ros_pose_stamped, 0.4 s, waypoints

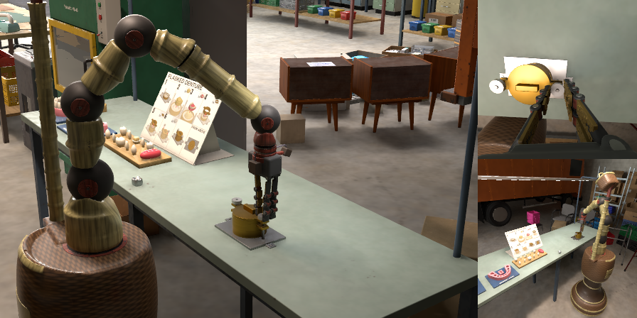R 483 -185 958, 0 1 -100, 22 -98 0, 29. Base. Camera -428 -1745 1786, 44 83 -35, 88 -47 0
pose: {position: {x: 0.4833, y: -0.1848, z: 0.9577}, orientation: {x: -0.994, y: -0.109, z: -0.001, w: 0.003}}
gripper: {position: 0.0291}
base: {forward: 0.0000, left: 0.0000, turn_left: 0.000}

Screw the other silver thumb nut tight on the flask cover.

pose: {position: {x: 0.4820, y: -0.1851, z: 0.9582}, orientation: {x: -0.995, y: -0.101, z: 0.003, w: 0.005}}
gripper: {position: 0.0393}
base: {forward: 0.0000, left: -0.0001, turn_left: 0.000}
